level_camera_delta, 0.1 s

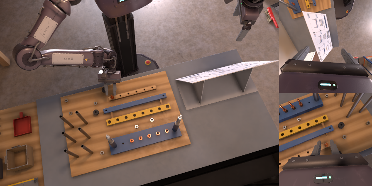R -189 1122 475, -3 82 -58, -100 0 5, 30. L 356 741 589, 0 100 0, 6 0 100, 110. Base. Camera 1216, -3 92 39, 100 3 0

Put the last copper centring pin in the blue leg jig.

R499504500500500500500 L500500500 B500500500
